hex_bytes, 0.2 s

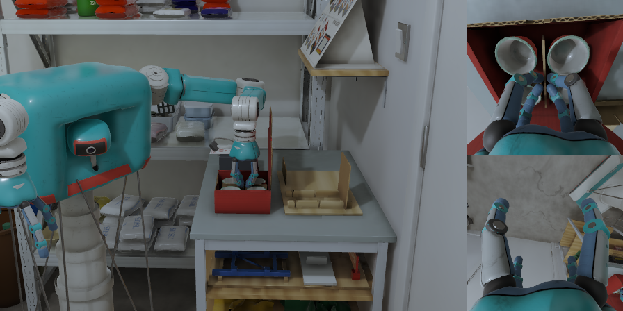R -379 435 850, 0 100 0, 58 0 81, 126, tips 0 -73 123, 72 0 123, 0 72 123, -72 0 123. L 31 550 1426, 0 100 -2, -65 2 76, 13, tips 0 13 123, 12 0 122, 0 -14 123, -13 0 122. Base. Camera 608, 0 31 95, 100 0 0

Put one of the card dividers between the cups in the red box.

8008008008008008000008008008008008008008008008008008008007CB8756D77CA7E4755E518008118008008008008008008007F2800803800800800
